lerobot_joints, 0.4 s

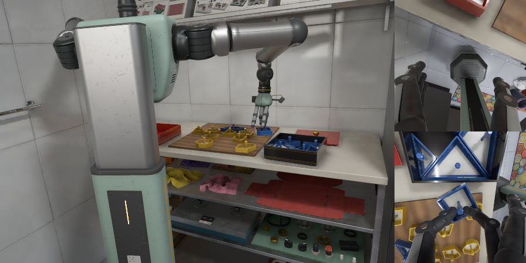R joints 102 74 -119 100 -77 5 -45, 419 -469 134, -12 5 -99, -93 33 13, 10, tips 0 -15 145, 23 90 138, 0 12 146, -23 92 138. L joints 113 28 -127 132 -58 -1 -85, 371 135 166, 0 0 -100, -4 -100 0, 126, tips 0 76 145, 23 -74 147, 0 -74 147, -23 -74 147. Torso joints 786. Base. Camera -952 -376 495, 95 16 -27, 14 -99 -7
{"right_j1.pos": 101.7, "right_j2.pos": 73.9, "right_j3.pos": -118.8, "right_j4.pos": 100.1, "right_j5.pos": -76.9, "right_j6.pos": 5.3, "right_j7.pos": -45.2, "right_grip.pos": 8, "right_thumb_x.pos": 0.0, "right_thumb_y.pos": -15.4, "right_thumb_z.pos": 144.6, "right_index_x.pos": 23.0, "right_index_y.pos": 89.8, "right_index_z.pos": 138.5, "right_middle_x.pos": 0.0, "right_middle_y.pos": 12.2, "right_middle_z.pos": 146.4, "right_ring_x.pos": -23.0, "right_ring_y.pos": 92.3, "right_ring_z.pos": 137.7, "left_j1.pos": 113.0, "left_j2.pos": 27.8, "left_j3.pos": -126.8, "left_j4.pos": 132.3, "left_j5.pos": -57.7, "left_j6.pos": -1.4, "left_j7.pos": -84.9, "left_grip.pos": 100, "left_thumb_x.pos": 0.0, "left_thumb_y.pos": 75.7, "left_thumb_z.pos": 144.9, "left_index_x.pos": 23.0, "left_index_y.pos": -74.0, "left_index_z.pos": 146.6, "left_middle_x.pos": 0.0, "left_middle_y.pos": -74.0, "left_middle_z.pos": 146.6, "left_ring_x.pos": -23.0, "left_ring_y.pos": -74.0, "left_ring_z.pos": 146.6, "t1.pos": 785.5, "forward.pos": 0.0, "left.pos": 0.0, "turn_left.pos": 0.0}

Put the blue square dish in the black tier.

{"right_j1.pos": 102.2, "right_j2.pos": 78.9, "right_j3.pos": -119.8, "right_j4.pos": 84.6, "right_j5.pos": -79.2, "right_j6.pos": 5.2, "right_j7.pos": -78.6, "right_grip.pos": 0, "right_thumb_x.pos": 0.0, "right_thumb_y.pos": -11.6, "right_thumb_z.pos": 143.1, "right_index_x.pos": 23.0, "right_index_y.pos": 89.4, "right_index_z.pos": 138.7, "right_middle_x.pos": 0.0, "right_middle_y.pos": 7.3, "right_middle_z.pos": 144.3, "right_ring_x.pos": -23.0, "right_ring_y.pos": 95.1, "right_ring_z.pos": 135.5, "left_j1.pos": 112.8, "left_j2.pos": 27.8, "left_j3.pos": -127.0, "left_j4.pos": 132.2, "left_j5.pos": -57.7, "left_j6.pos": -1.6, "left_j7.pos": -85.0, "left_grip.pos": 100, "left_thumb_x.pos": 0.0, "left_thumb_y.pos": 75.7, "left_thumb_z.pos": 144.9, "left_index_x.pos": 23.0, "left_index_y.pos": -74.0, "left_index_z.pos": 146.6, "left_middle_x.pos": 0.0, "left_middle_y.pos": -74.0, "left_middle_z.pos": 146.6, "left_ring_x.pos": -23.0, "left_ring_y.pos": -74.0, "left_ring_z.pos": 146.6, "t1.pos": 786.5, "forward.pos": 0.0, "left.pos": 0.1, "turn_left.pos": 0.0}
